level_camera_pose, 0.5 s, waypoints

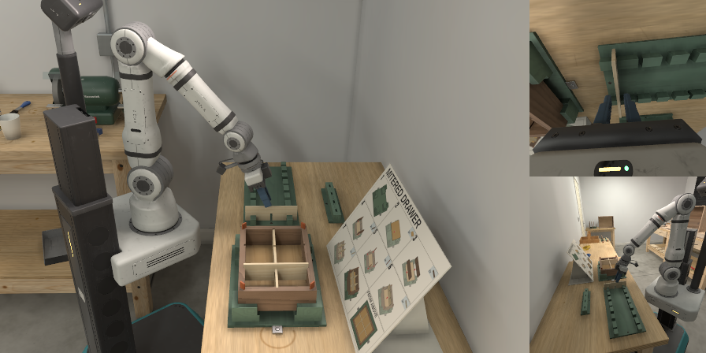R 13 798 1297, 37 93 0, -2 0 100, 22. Camera 1717, 0 48 88, 100 -1 0
R503699574537593500498500600022

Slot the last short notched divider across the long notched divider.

R506705574537593500498500600018
